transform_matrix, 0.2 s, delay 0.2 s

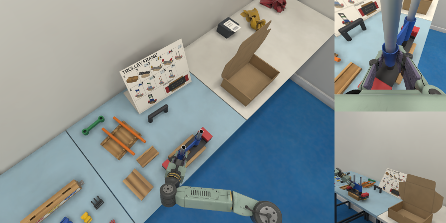R 762 -301 123, 40 -74 -54, -88 -48 1, 32. Base. Camera 628 -40 1142, 32 -33 -89, -68 -73 3
matrix: 0.261 -0.880 0.398 0.762 -0.469 -0.476 -0.744 -0.301 0.844 0.007 -0.537 0.123; gripper: 0.032
base: 0.000 0.000 0.000

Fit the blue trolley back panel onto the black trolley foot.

matrix: 0.261 -0.880 0.398 0.761 -0.469 -0.476 -0.744 -0.300 0.844 0.008 -0.537 0.122; gripper: 0.049
